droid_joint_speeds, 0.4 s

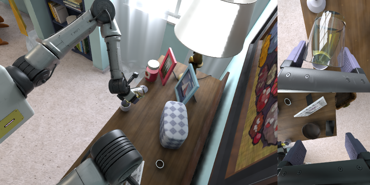R joints 107 0 -83 66 -77 103 -111, 540 81 1200, 0 0 -100, 0 -100 0, 94. L joints -23 114 -17 130 51 -63 135, 329 526 915, 15 49 -86, 95 -32 -1, 79. Torso joints 321. Camera 606 -12 1707, -25 58 -78, 86 50 9

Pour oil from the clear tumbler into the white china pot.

[0.00, 0.00, 0.00, 0.00, 0.00, 0.00, 0.00, 0.00, -0.09, -0.03, 0.08, 0.05, -0.15, -0.16, 0.11, 0.30, 0.000]
